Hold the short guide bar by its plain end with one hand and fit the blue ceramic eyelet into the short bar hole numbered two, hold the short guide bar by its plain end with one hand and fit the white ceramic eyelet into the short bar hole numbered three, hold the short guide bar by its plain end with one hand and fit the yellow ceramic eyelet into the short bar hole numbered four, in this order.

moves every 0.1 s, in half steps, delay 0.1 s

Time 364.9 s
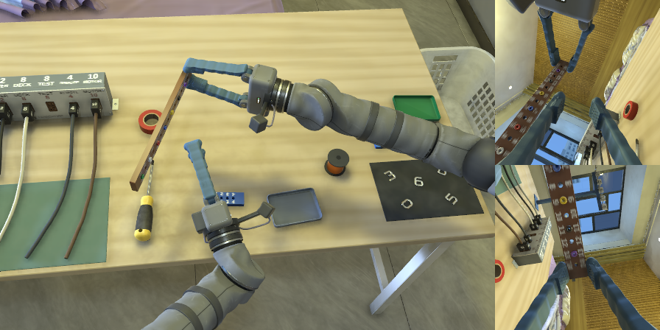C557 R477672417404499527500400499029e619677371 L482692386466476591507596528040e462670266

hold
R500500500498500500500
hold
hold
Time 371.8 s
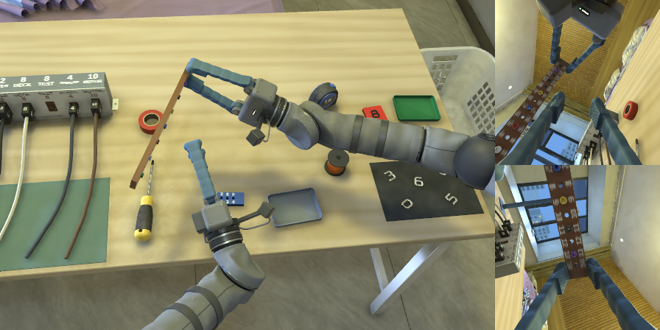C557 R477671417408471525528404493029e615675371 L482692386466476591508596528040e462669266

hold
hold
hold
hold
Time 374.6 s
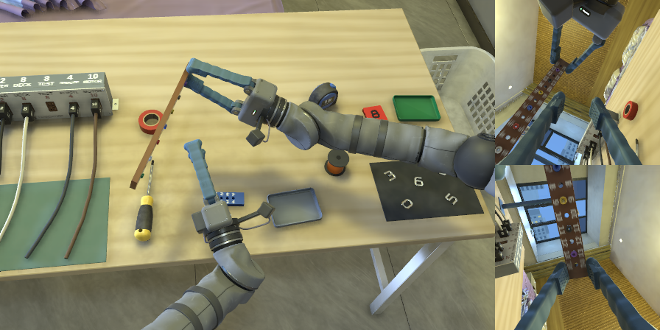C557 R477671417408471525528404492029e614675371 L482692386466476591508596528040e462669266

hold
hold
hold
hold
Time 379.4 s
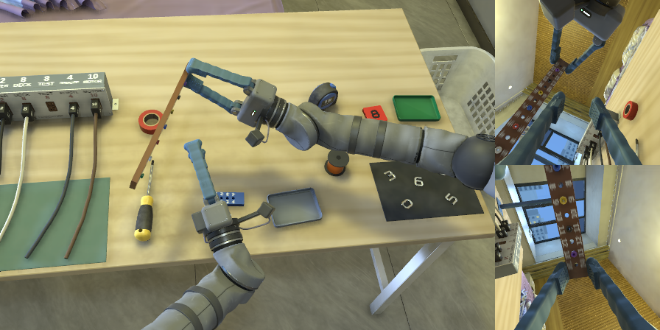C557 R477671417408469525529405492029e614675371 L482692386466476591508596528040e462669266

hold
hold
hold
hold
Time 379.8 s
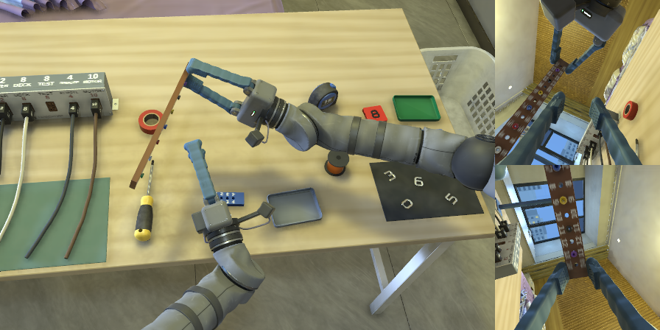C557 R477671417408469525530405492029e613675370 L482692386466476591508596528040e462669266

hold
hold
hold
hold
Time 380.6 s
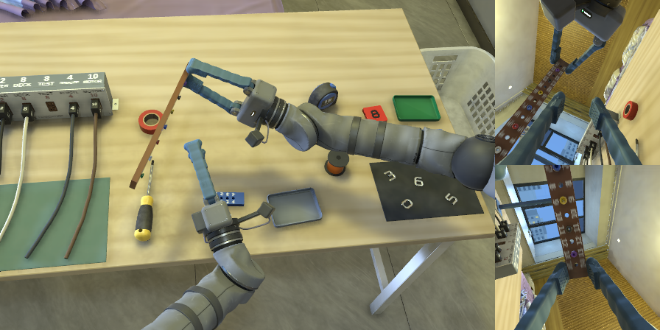C557 R477671417408469525530405492029e613675370 L482692386466476591508596528040e462669266

hold
hold
hold
hold
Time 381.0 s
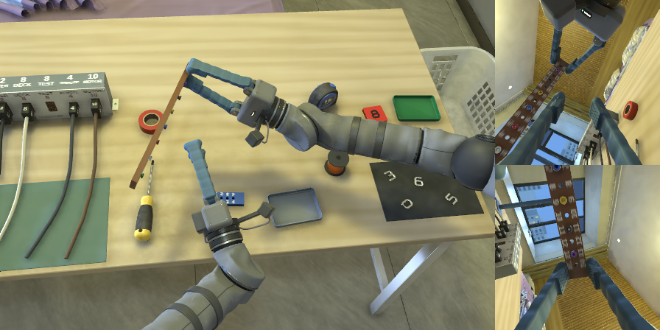C557 R477671417408469525530405492029e613675370 L482692386466476591508596528040e462669266

hold
hold
hold
hold
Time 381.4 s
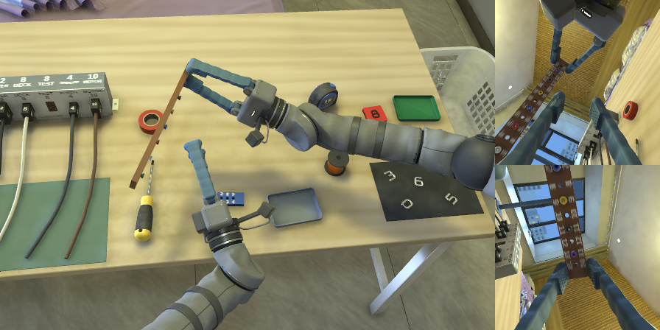C557 R477671417408469525530405492029e613675370 L482692386466476591508596528040e462669266

hold
hold
hold
hold
hold
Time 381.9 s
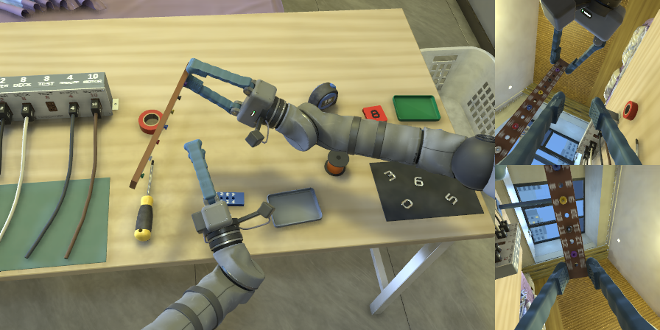C557 R477671417408469525530405492029e613675370 L482692386466476591508596528040e462669266

hold
hold
hold
hold
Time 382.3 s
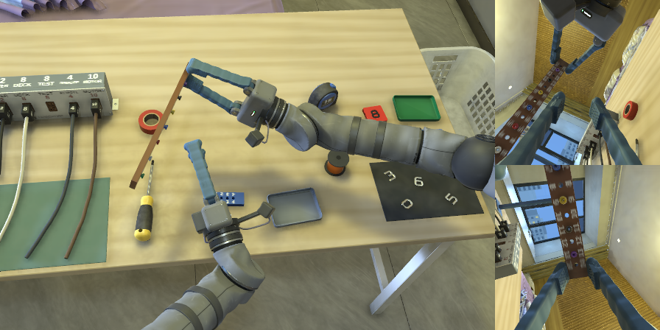C557 R477671417408469525530405492029e613675370 L482692386466476591508596528040e462669266

hold
hold
hold
hold
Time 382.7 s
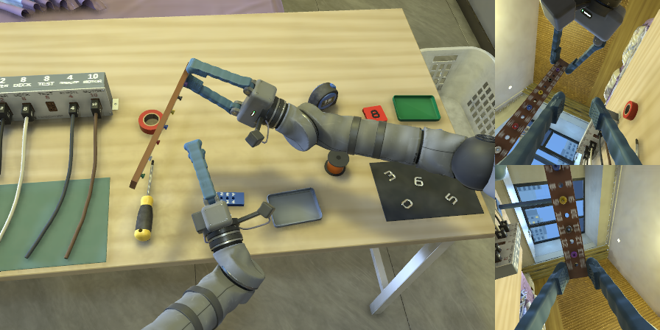C557 R477671417408469525530405492029e613675370 L482692386466476591508596528040e462669266

hold
hold
hold
hold
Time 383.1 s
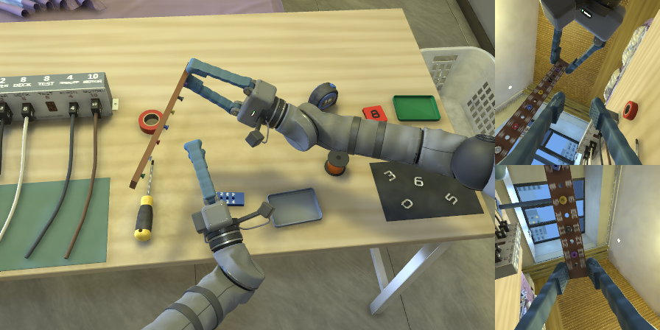C557 R477671417408469525530405492029e613675370 L482692386466476591508596528040e462669266

hold
hold
hold
hold
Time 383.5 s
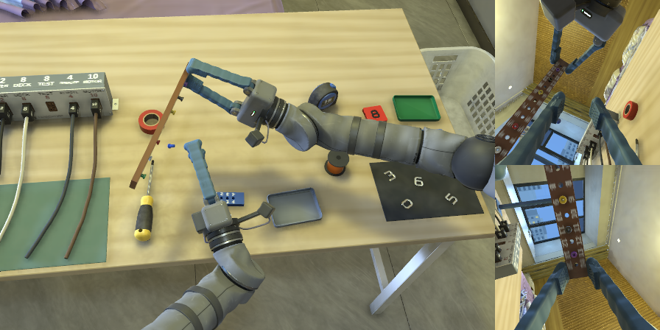C557 R477671417408469525530405492029e613675370 L482692386466476591508596528040e462669266

hold
hold
hold
hold
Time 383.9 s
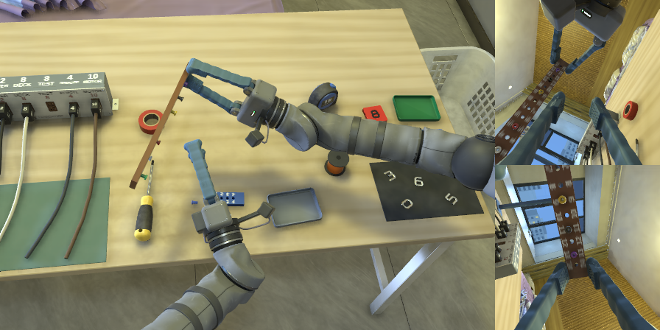C557 R477671417408469525530405492029e613675370 L482692386466476591508596528040e462669266

hold
hold
hold
hold
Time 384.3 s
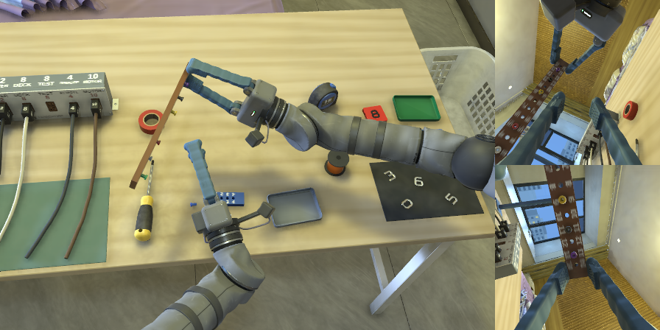C557 R477671417408469525530405492029e613675370 L482692386466476591508596528040e462669266

hold
hold
hold
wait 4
R500500500500500498500
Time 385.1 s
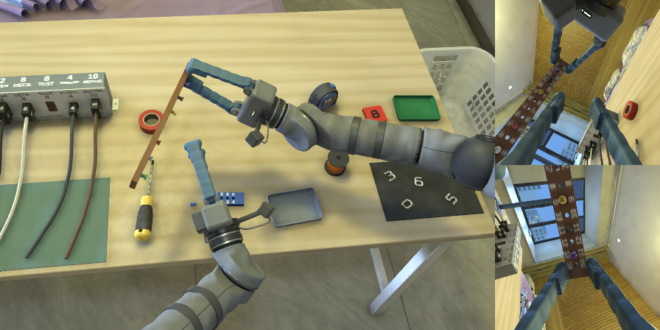C557 R477671417408469525530405492029e613675370 L482692386466476591508596528040e462669266

R500500500499500496500
R500500500497500492500
R500500500497500490500
R500500502494500485500
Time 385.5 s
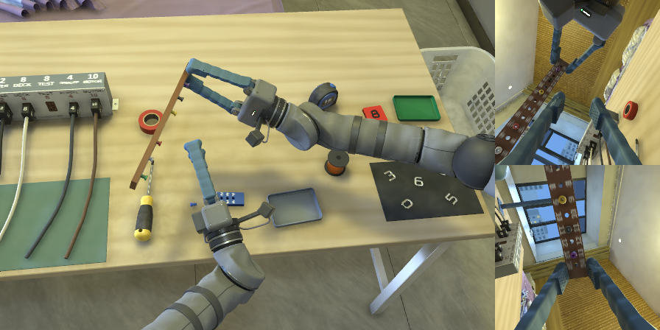C557 R477671417408471525528404492029e614675371 L482692386466476591508596528040e462669266

R498502500493500481500
R500502500493500477500
R500504500492500473500
R500504498492500473500
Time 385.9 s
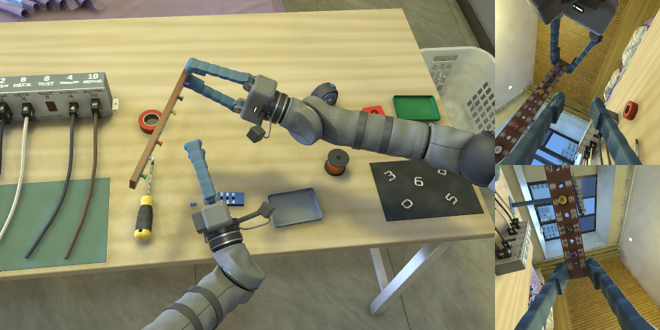C557 R477672417406480526519402495029e617675372 L482692386466476591508596528040e462669266

R500502498492498473500
R500502498493498477500
R500500500494500483500
R500502500
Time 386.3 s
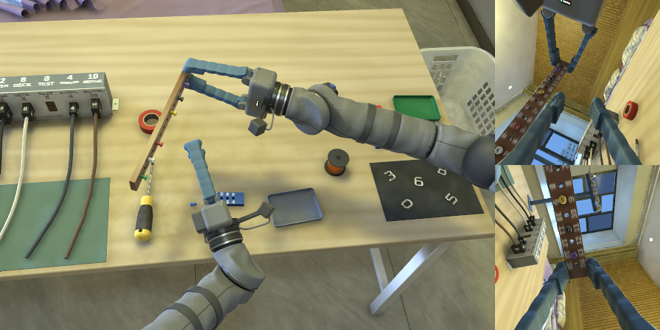C557 R477672417404495526504400498029e619676371 L482692386466476591508596528040e462669266

hold
hold
hold
hold
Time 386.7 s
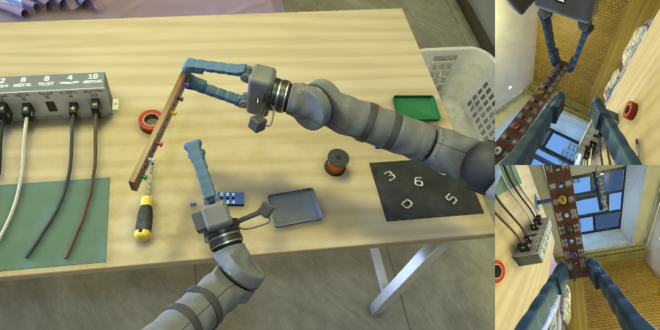C557 R477672417404500527500400500029e618678370 L482692386466476591508596528040e462669266

L498488502
L497472506500500502500
L493448511503500504500
L492428517
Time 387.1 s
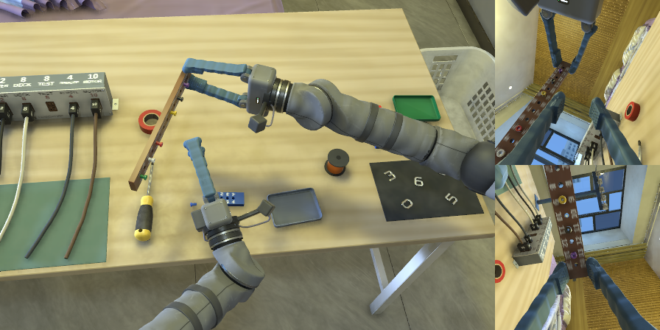C557 R477672417404500527500400500029e618678370 L481690387466476591507596528040e461669266

L489416524503500504500
L488414528503500504500
L488428528503500504500
L489446524
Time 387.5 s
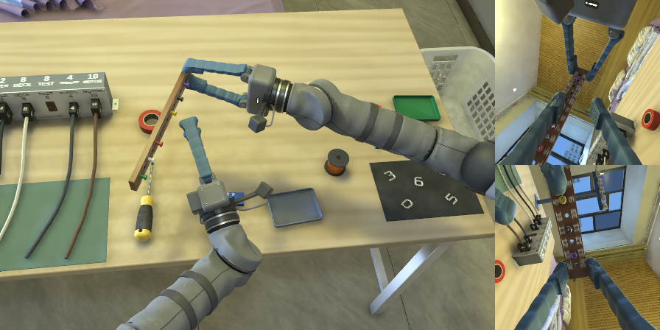C557 R477672417404500527500400500029e618678370 L480678390466474591505596529040e459664267

L494466515
L497484508500500502500
Le499490506
hold
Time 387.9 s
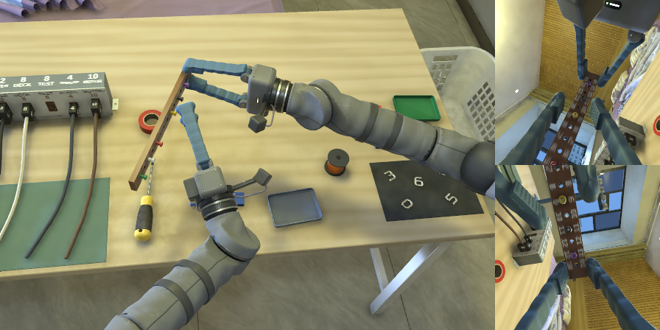C557 R477672417404500527500400500029e618678370 L479672393466473590504595530040e458661268

hold
L500500500
L500500500500500500478
L496500501
L492500501
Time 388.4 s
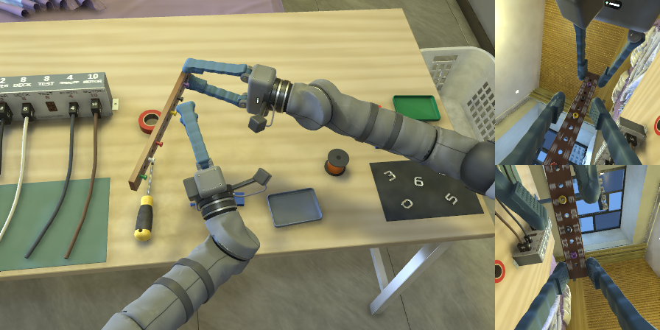C557 R477672417404500527500400500029e618678370 L479672393467473590504595530040e458660269

L486500504
L484500504
L484500504
L484500504
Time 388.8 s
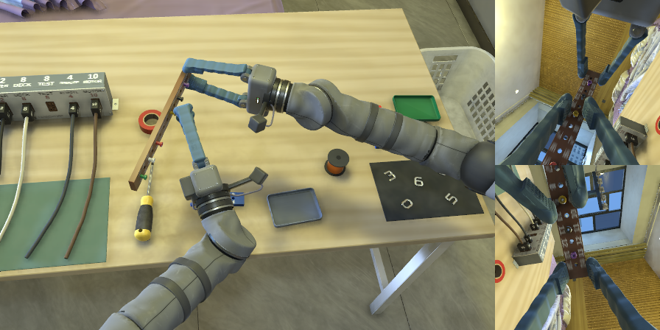C557 R477672417404500527500400500029e618678370 L477672393467473590504595530018e457659268

hold
hold
L496500501
L498500500
